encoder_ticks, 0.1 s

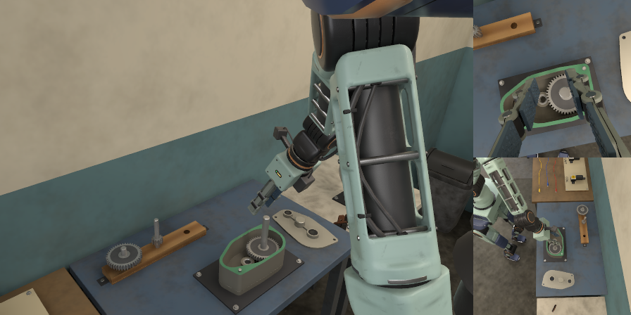R joints -6 22 -35 119 63 36 87, 532 -133 190, 47 14 -87, 29 -96 0, 40. Torso joints 414. Camera -118 293 717, 78 -42 -47, -45 -89 4
1985,2295,1648,3405,2763,2454,3039,40,414

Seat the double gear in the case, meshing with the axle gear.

1905,2284,1630,3397,2736,2442,3111,45,413
